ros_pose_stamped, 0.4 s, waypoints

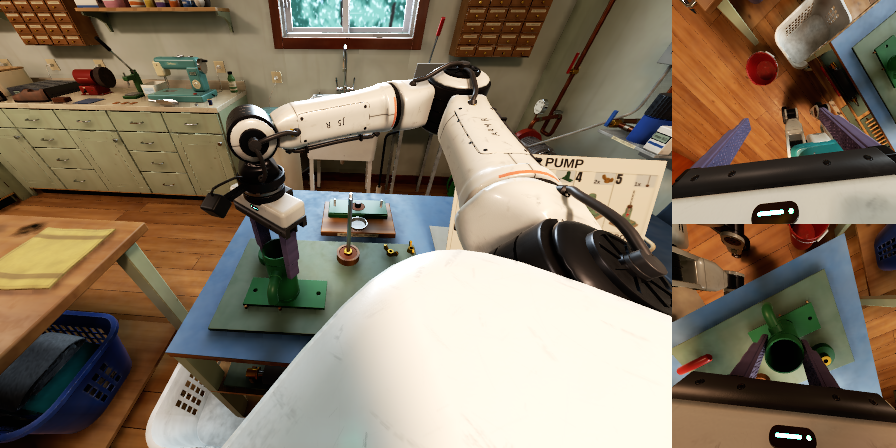R 396 -268 120, 0 0 -100, 100 -4 0, 60. L 338 159 288, 0 0 -100, 0 -100 0, 128. Base. Head -55 40. Camera 119 -69 493, 44 -62 -64, -82 -58 0
right_pose: {position: {x: 0.3961, y: -0.2680, z: 0.1197}, orientation: {x: 0.721, y: 0.693, z: 0.002, w: 0.000}}
right_gripper: {position: 0.0596}
left_pose: {position: {x: 0.3376, y: 0.1585, z: 0.2884}, orientation: {x: 1.000, y: 0.001, z: 0.000, w: 0.001}}
left_gripper: {position: 0.1280}
base: {forward: 0.0000, left: 0.0000, turn_left: 0.000}
head: {pan: -0.957, tilt: 0.701}

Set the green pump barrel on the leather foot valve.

right_pose: {position: {x: 0.3974, y: -0.2698, z: 0.1367}, orientation: {x: 0.721, y: 0.693, z: 0.002, w: 0.001}}
right_gripper: {position: 0.0467}
left_pose: {position: {x: 0.3376, y: 0.1585, z: 0.2881}, orientation: {x: 1.000, y: 0.001, z: 0.000, w: 0.001}}
base: {forward: -0.0002, left: 0.0001, turn_left: 0.000}
